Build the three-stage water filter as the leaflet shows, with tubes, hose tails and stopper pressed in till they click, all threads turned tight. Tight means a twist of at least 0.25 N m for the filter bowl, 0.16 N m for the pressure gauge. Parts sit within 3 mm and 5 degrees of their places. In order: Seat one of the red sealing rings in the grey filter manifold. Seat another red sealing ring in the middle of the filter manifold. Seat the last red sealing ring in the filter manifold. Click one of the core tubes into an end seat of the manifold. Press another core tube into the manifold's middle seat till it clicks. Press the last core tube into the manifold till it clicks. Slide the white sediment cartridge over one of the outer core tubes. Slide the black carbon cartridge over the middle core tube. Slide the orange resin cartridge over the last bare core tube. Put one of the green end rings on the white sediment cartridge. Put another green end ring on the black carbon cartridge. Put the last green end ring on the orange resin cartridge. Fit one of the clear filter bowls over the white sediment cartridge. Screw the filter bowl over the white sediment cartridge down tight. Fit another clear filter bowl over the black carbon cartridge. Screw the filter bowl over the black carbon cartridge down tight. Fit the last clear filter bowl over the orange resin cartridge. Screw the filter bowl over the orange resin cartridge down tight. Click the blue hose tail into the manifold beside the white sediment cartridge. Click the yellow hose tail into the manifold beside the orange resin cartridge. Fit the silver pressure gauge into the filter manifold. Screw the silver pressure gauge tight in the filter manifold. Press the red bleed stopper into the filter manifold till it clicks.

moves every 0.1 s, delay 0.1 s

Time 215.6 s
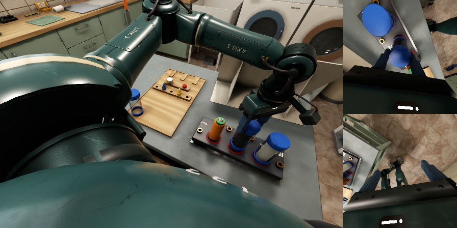C550 R614562213500600500530500405110e590498143 L562596312500600500404500473053e497532349 E550549

L500506500
L500503500
hold
hold
L500502500500523500500
L500502500500545500500
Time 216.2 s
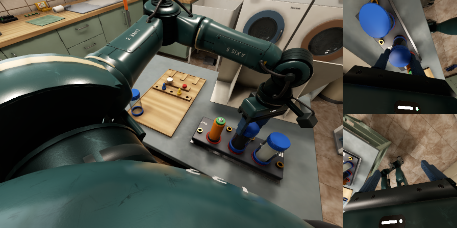C550 R614562213500600500530500405110e590498143 L563597312500600500403500476053e497533349 E550549

L500502500500556500500
L500502500500558501500
L500502499500558501500e501501500
L500502499500558501500
L500502499500558501500
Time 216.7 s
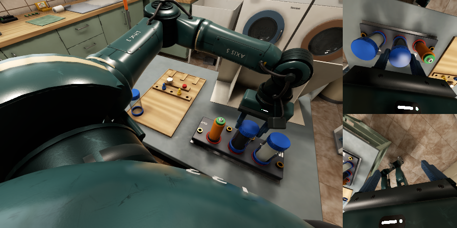C550 R614562213500600500530500405110e590498143 L563598312500600500427500568053e497535349 E550549

L500502499500557501500
L499502499500557501500e502500499
L499502499500558501500
L499502499500558501500
L499502499500558501500
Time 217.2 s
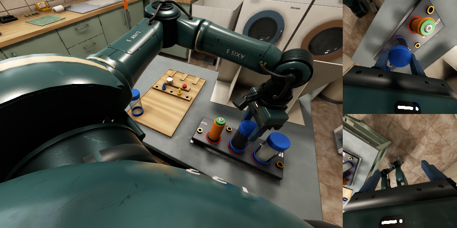C550 R614562213500600500530500405110e590498143 L563597312500600500521500598053e497535349 E550549

L499502499500558501500
L499502499500558501500e500498500
L499501500500558501500
L499501500500558501500
L499501500500558501500
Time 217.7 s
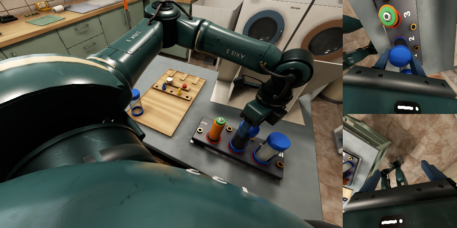C550 R614562213500600500530500405110e589498143 L563597312500600500591500542053e497535349 E550549

L499501500500557501500
L499501500500557501500
L499501500500557501500
L499501500500557501500e500498500
L499501500500557501500
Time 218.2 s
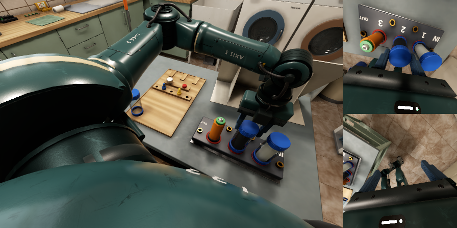C550 R614562213500600500530500405110e589498143 L562597312501600500577500436053e497536349 E550549

L499501500500557501500
L499501500500558501500
L499501500500558501500
L500501500500553501500
L500501500500534500500
